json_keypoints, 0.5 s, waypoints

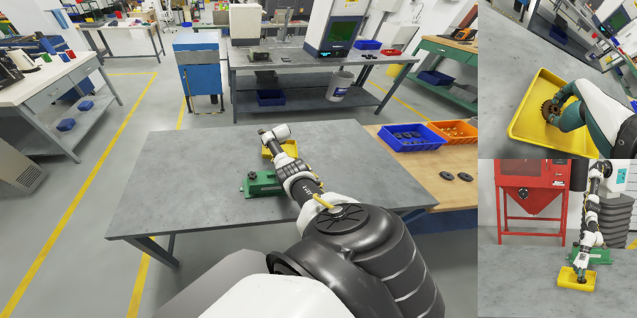R 509 -636 30, 0 0 -100, 62 -78 0, 20, tips 15 28 124, 24 63 126, 6 63 125, -10 43 56, -22 42 51. Base. Head -36 47. Camera 56 -52 708, 55 -39 -74, -58 -81 0
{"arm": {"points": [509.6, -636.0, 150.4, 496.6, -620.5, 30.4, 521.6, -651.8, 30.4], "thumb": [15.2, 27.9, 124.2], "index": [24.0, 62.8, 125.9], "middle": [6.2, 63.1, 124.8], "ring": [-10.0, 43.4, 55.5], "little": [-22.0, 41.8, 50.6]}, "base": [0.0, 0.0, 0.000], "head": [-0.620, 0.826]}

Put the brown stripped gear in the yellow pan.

{"arm": {"points": [509.6, -636.6, 149.4, 491.1, -614.3, 29.5, 526.7, -658.9, 29.3], "thumb": [15.2, 21.4, 124.2], "index": [24.1, 73.1, 124.8], "middle": [6.2, 71.6, 124.8], "ring": [-10.0, 42.2, 60.8], "little": [-22.1, 40.6, 54.7]}, "base": [0.0, 0.1, 0.000]}
